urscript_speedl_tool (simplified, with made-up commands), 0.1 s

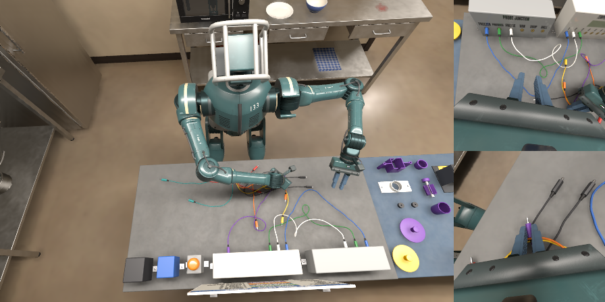R 264 1139 415, 37 85 37, 71 0 -71, 10. L 460 977 316, -16 75 -64, -97 -1 23, 22. Base. Camera 1159, -2 89 45, 100 2 0

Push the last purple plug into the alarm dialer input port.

right: speedl(in_tool([-0.017, -0.028, -0.145, -0.34, -0.03, 0.61]), a=5)
right: rq_move(255)
left: speedl(in_tool([0.000, 0.000, 0.000, 0.00, 0.00, 0.00]), a=5)
left: rq_move(205)
set_base([0.000, 0.000, 0.00])
